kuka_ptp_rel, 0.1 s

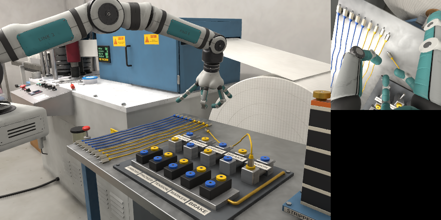R joints 31 62 46 15 69 101, 728 -330 914, 17 17 -97, -70 -67 -24, 41, tips 0 -28 132, 113 -37 129, 17 23 133, -17 23 132, -111 -36 131. Torso joints 654. Base. Camera -288 -756 1189, 82 50 -26, 51 -86 -3

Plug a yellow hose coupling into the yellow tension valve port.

PTP_REL {A1 -0.03, A2 1.39, A3 -0.06, A4 0.17, A5 -1.28, A6 -0.38}
GRIP(41.2)
